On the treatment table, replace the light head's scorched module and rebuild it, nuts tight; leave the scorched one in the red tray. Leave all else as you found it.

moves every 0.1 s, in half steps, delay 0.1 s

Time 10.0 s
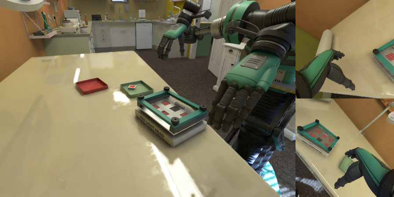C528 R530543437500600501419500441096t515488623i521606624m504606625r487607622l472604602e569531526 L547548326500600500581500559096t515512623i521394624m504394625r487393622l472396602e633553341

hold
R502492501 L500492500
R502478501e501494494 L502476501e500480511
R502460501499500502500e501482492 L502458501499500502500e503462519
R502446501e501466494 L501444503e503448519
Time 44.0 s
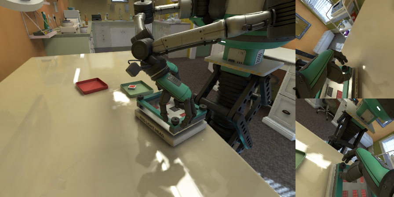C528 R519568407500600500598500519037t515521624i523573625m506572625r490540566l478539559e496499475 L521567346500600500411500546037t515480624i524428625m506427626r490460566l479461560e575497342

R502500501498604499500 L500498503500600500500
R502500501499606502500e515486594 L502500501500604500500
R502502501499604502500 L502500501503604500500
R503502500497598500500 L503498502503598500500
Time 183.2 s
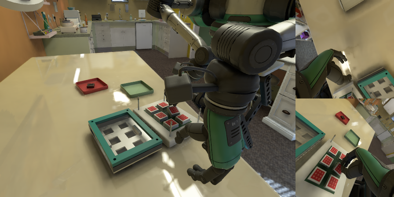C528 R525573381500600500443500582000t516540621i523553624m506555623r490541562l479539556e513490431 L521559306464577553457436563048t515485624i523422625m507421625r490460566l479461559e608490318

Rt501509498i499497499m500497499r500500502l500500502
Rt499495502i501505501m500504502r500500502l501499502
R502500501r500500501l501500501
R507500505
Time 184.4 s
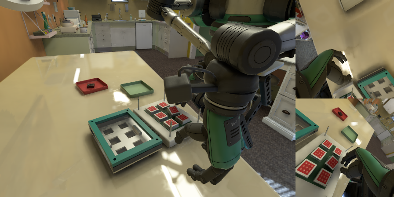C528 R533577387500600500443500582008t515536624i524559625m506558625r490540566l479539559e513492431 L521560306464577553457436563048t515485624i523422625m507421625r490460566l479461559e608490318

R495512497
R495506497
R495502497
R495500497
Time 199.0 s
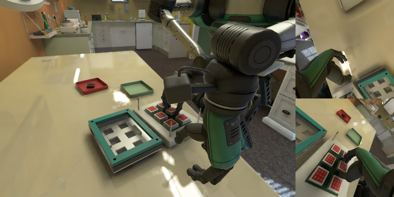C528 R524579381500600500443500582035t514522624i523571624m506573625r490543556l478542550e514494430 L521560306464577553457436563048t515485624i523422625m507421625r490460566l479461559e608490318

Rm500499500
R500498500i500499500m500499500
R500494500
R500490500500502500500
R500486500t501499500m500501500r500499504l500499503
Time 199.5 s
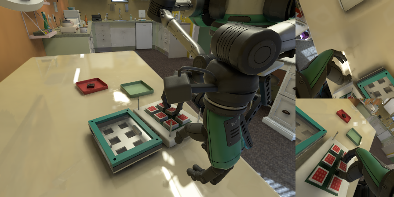C528 R524579381500600500443500582036t514522624i523572625m506573625r490543556l478542550e514494430 L521560306464577553457436563048t515485624i523422625m507421625r490460566l479461559e608490318

R500484500t501498500i501501500
R502486501i501502500r500498507l501498506
R502486501l501499503
R500490500r500500504l501498503
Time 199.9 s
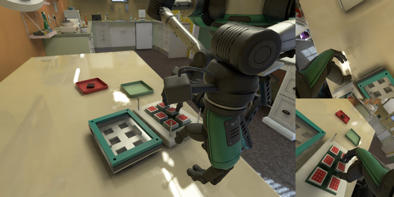C528 R524576381500600500444500583039t515520624i524573625m506574625r490541561l478540555e513492431 L521560306464577553457436563048t515485624i523422625m507421625r490460566l479461559e608490318

R500494500r500500502l501499503
R500496500r500500502
hold
Rr500500502l500500501
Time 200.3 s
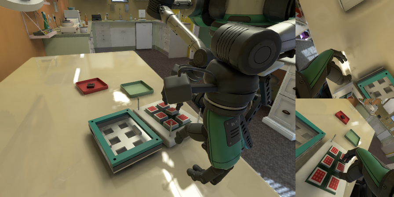C528 R524575381500600500443500582039t515520624i524574625m506574625r490541565l479539558e513491431 L521560306464577553457436563048t515485624i523422625m507421625r490460566l479461559e608490318

Rl500500501
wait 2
R503500500t500504500i500496500m500496500
R505500496
R505500496t500504500i500496500
R505500496t500504500i500496500m500496500
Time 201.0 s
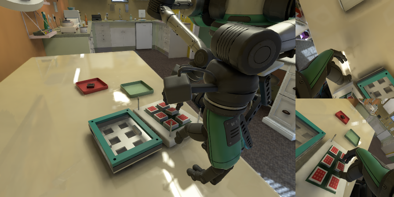C528 R525575381500600500444500583033t515523624i524571625m506570625r490541566l479539560e513492430 L521560306464577553457436563048t515485624i523422625m507421625r490460566l479461559e608490318

hold
R503502500t500503500i500496500m500496500
Rt500503500i500496500m500496500
R500502500t500503500
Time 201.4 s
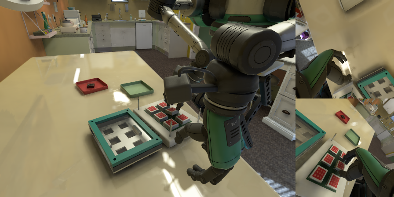C528 R525575380500600500443500582025t515526624i524566625m506566625r490541566l479539560e514492430 L521560306464577553457436563048t515485624i523422625m507421625r490460566l479461559e608490318

Rt500503500i500496500m500496500
R501502498t500504500i500496500m500496500
Ri500496500
R501502498t500504500i500496500m500496500
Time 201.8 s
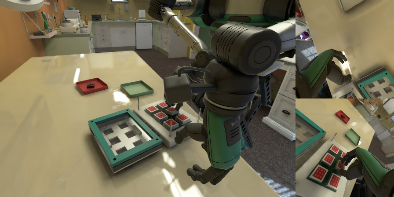C528 R525575380500600500443500582016t516530624i524561625m506561625r490541566l479539560e514492429 L521560306464577553457436563048t515485624i523422625m507421625r490460566l479461559e608490318

R500502500t499504500i500496500m500496500
R500504500t499504500i500496500
R500506500t500504500i500496500m500496500
R500508500t500504500i500496500m500496500
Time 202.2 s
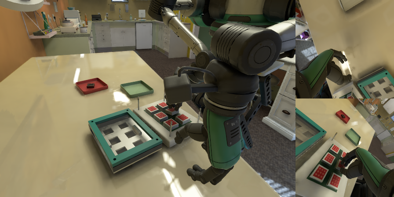C528 R525576380500600500444500583007t515535624i524557625m506557625r490541566l479539560e514493429 L521560306464577553457436563048t515485624i523422625m507421625r490460566l479461559e608490318

R502508501t500504500i500496500
R502506501t500504500i500495500m500496500e499512502
Rt500504500m500496500e498512503
Rt501506498i499498499m500498499r500499499
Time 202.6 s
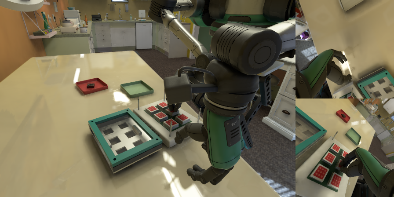C528 R526578380500600500444500583000t515538625i524552625m506553625r490541566l479539560e515494429 L521560306464577553457436563048t515485624i523422625m507421625r490460566l479461559e608490318

R500500500t504530485i496488493m499489492r500500497l500501498
Rt508547466i494478486m498480485l501500497
Rt511552455i493475483m499477482r500500497l501500497
Rt511549457m499481486r500500497l501501497
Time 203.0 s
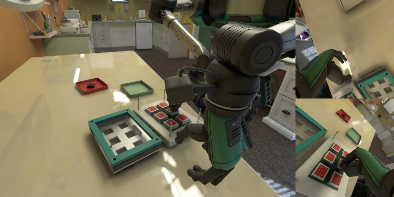C528 R526578379500600500443500582000t515544622i522548623m505545620r490541564l479539557e515495429 L521560306464577553457436563048t515485624i523422625m507421625r490460566l479461559e608490318

Rt510546460i494476484m499483487l501500498
Rt510547460m499482487r500500497l500500498
Ri493476484m498481487r500500497l500500498
Rt511548459i493475484l500500498
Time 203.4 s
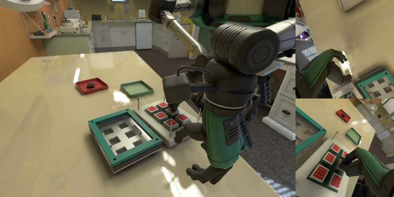C528 R525578380500600500444500583000t515545622i523548623m505545620r490540560l479539555e514495429 L521560306464577553457436563048t515485624i523422625m507421625r490460566l479461559e608490318

Rr500501497l500501498
R501498498l500501498
Rt510546461i493477485m498483488r500501497l500501498
Rt508541468i495480488m498486491l500501498
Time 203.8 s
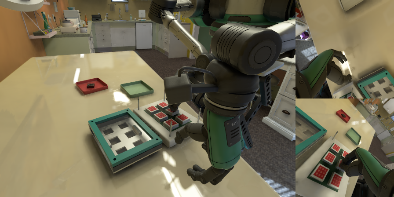C528 R526578380500600500443500583000t515545622i523548623m505545620r490541557l478540552e514495429 L521560306464577553457436563048t515485624i523422625m507421625r490460566l479461559e608490318

R502500501t506535475i496484491m498489494r500501497l500501498
Rt504529481i497488493m498493496l500501498
Rt502522487i499491496m498496499r500501498l500501498
R500502500t500514492i502493498m497500501r500501498l500501498
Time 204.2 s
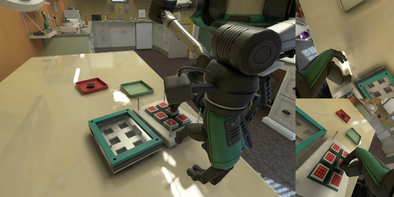C528 R526578380500600500443500583000t516544622i520551624m507545620r490542554l478542549e515495429 L521560306464577553457436563048t515485624i523422625m507421625r490460566l479461559e608490318

R500504500t499506496i504497500m497504503
R500506500t498494500i501503501m500508504r499501499l500501499
R499508502t498491502i500504502m501508504r499501502l500500502
R499512502r499500504l501499504
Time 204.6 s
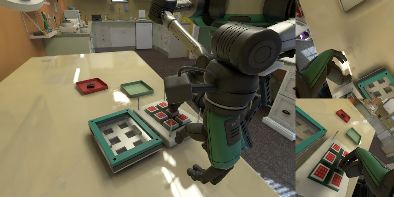C528 R526578380500600500444500583000t515546619i525550625m504549623r490543553l478543548e515495429 L521560306464577553457436563048t515485624i523422625m507421625r490460566l479461559e608490318

R500514503r500499505l501498505
R500518503t502520490i499494496m499490494r500499505l501498504
Rt507540474i495483489m498479487r500499503
Rt510547460i493478483m499475481r500501500l501500500
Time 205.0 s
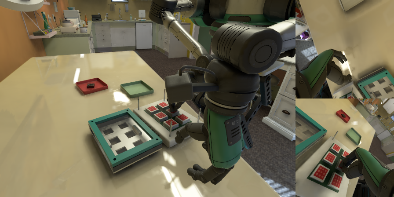C528 R525579380499600500444499583000t513547618i524547624m502550623r490542559l478541553e515495429 L521559306464577553457436563048t515485624i523422625m507421625r490460566l479461559e608490318

Rt507533473i495483488m500481486r500501497l500501498
Rt503523482i498487493m497484490
Rt502517487i498490496m497488493l500501498
Rt496483506i505509505m499504505r500497509l501498508
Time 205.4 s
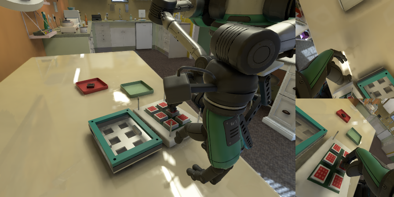C528 R525579380499600500444500583000t515555615i521546622m506548622r490543557l478542551e515496429 L521560306464577553457436563048t515485624i523422625m507421625r490460566l479461559e608491318

Ri507508505m498505506
R504510501t496483505
R500504500t496482504i506510504
R497498500t496482504
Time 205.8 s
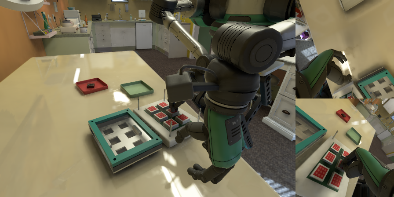C528 R526579380500600500443500582000t515550616i524546624m504547624r490540566l479539559e515496429 L521559306464577553457436563048t515485624i523422625m507421625r490460566l479461559e608490318

R497492500t496482504
R499492502t496486502i501502501m499503502r500501499l500500499
R502494501t502517492i496488495m499489493r500501498l500500498
R502496501t507540477i491476488m498477483r500500497l500500497
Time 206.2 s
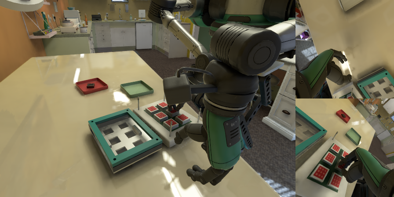C528 R525577380500600500443500582005t511532619i527553626m503552627r490540565l479539559e514495429 L521560306464577553457436563048t515485624i523422625m507421625r490460566l479461559e608491318

Rt510548466i489473483m500474478r500500497
Rt507534476i494483489m499480484r500500497l501501497
Rt503523484i497484491m497483488r500500497
Rt501516488i498487494m497486491r500500497l501501498
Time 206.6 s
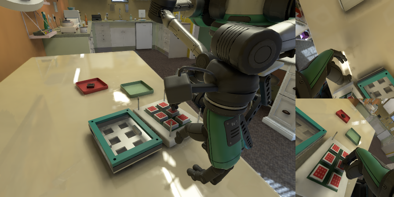C528 R526577380500600500443500582000t515552613i522544623m506545622r490540562l479540556e514495430 L521560306464577553457436563048t515485624i523422625m507421625r490460566l479461559e608490318

R499500502t500511492i499489496m497490495r500501497l500500498
Rt499505495i501493497m498493496l500500498
R499500502t498499498i504496498m497498500r500501497l500500498
Rt497494501i505502501m497505505l500501498
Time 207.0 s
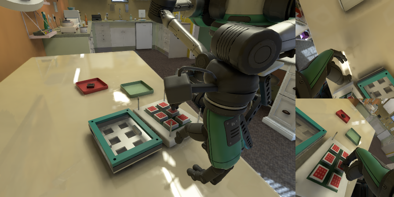C528 R525577380500600500443500583000t516547613i523545624m506542621r490541559l479541553e514495430 L521560306464577553457436563048t515485624i523422625m507421625r490460566l479461559e608490318

Rt494486504i502507503m497508506r500501497l500501498
R500500500500498500500t497486504i503508503m499508505
R499500502500492500500t497485504i502510502m500511504r500500501l501499501
R499498502500484500500t499483504i502518503m500518502r500499506l501498505
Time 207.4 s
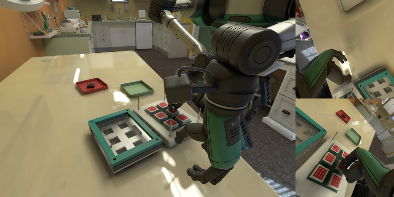C528 R525577380500600500442500582000t512536616i527551626m503550627r490542556l478542551e514495430 L521560306464577553457436563048t515485624i523422625m507421625r490460566l479461559e608490318

R499494502500468500500t501482504i500523503m501524500l501498507
R499494504500452500500t501487504i500520502m502520499r500499504l500499506
R498494506500434500500t502494502i500517500m502511498r500500502
R498494506500420500500t501499502i499512499r500500502l500500502
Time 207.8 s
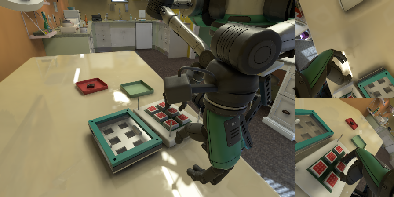C528 R525576381500600500422500562039t512518621i526569629m504574627r490540562l479539558e513491431 L521560306464577553457436563048t515485624i523422625m507421625r490460566l479461559e608490318

R498496506500406500500t501500502i499509499e471470541
R499496504500400500500i499506498m501500499r500500502e458504563
R502498501500404500500t501501501r500500502e454522576
R500500500500412500500
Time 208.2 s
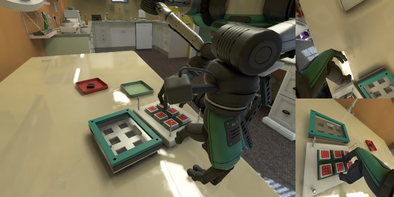C528 R525575381500600500400500497044t513517623i525577629m506576626r490541564l479539559e506487440 L521560306464577553457436563048t515485624i523422625m507421625r490460566l479461559e608491318

R502502501500426500500i499498498r500500502
R502502501500442500500t501501501i499496498m500499500
R502502501498462499500
R500500500498478499500
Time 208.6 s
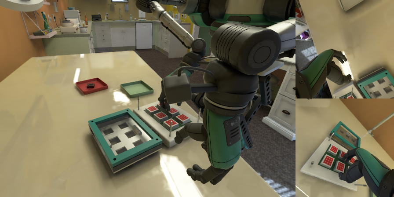C528 R525576381500600500414500449042t514519624i524575626m506575626r490540566l479539559e501485451 L521560306464577553457436563048t515485624i523422625m507421625r490460566l479461559e608490318

R498498499500490500500
hold
hold
hold
hold
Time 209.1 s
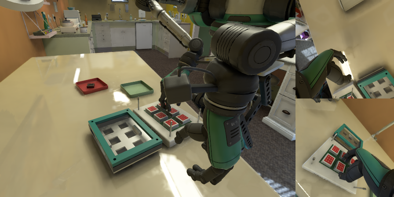C528 R525576381500600500418500443041t515519624i524574626m506575626r490540566l479539559e500484454 L521560306464577553457436563048t515485624i523422625m507421625r490460566l479461559e608490318

R499504502
R499510502
R498514499
R498518499
R498518499
